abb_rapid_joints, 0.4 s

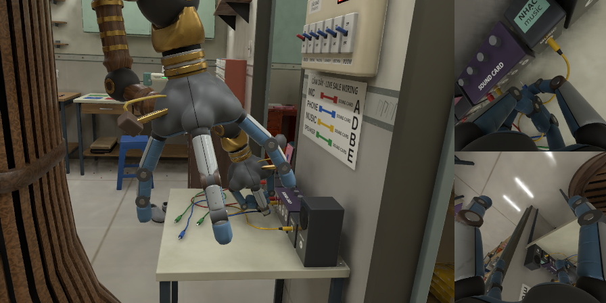R joints 107 76 -128 133 43 -63 -50, 398 -459 1048, 25 0 -97, 1 100 0, 195, tips 0 -110 179, 109 0 179, 0 109 179, -109 0 179. L joints 9 4 -50 84 -15 -68 136, 576 -46 824, 43 1 -90, 2 -100 0, 3, tips 0 5 165, -27 0 110, 0 -18 164, 15 0 140. Torso joints 613. Base. Camera 356 -945 1248, 11 96 -26, 99 -10 4
T_ROB_R: MoveAbsJ [106.5,76.1,-127.5,132.8,43.3,-62.7,-49.7], vmax, fine, tool0;
T_ROB_R: g_MoveTo 195.4;
T_ROB_R: Set_thumb [0.0,-109.6,178.9];
T_ROB_R: Set_index [109.4,0.0,179.0];
T_ROB_R: Set_middle [0.0,109.4,179.0];
T_ROB_R: Set_ring [-109.4,0.0,179.0];
T_ROB_L: MoveAbsJ [9.2,3.9,-50.1,84.1,-15.1,-68.0,136.2], vmax, fine, tool0;
T_ROB_L: g_MoveTo 3.0;
T_ROB_L: Set_thumb [0.0,4.6,165.0];
T_ROB_L: Set_index [-26.7,-0.1,110.2];
T_ROB_L: Set_middle [-0.4,-18.1,163.8];
T_ROB_L: Set_ring [14.6,0.0,139.6];
Set_torso [612.8];
Set_base [0.0,0.0,0.0];

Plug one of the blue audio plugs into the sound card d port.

T_ROB_R: MoveAbsJ [106.6,76.1,-127.5,132.9,43.3,-62.7,-49.7], vmax, fine, tool0;
T_ROB_L: MoveAbsJ [8.7,5.2,-50.1,82.8,-14.3,-67.9,137.0], vmax, fine, tool0;
T_ROB_L: g_MoveTo 0.0;
T_ROB_L: Set_thumb [0.0,-6.5,155.7];
T_ROB_L: Set_index [-25.8,-0.1,113.8];
T_ROB_L: Set_middle [0.7,-2.3,151.2];
T_ROB_L: Set_ring [21.3,0.0,128.2];
Set_base [0.2,0.0,0.0];
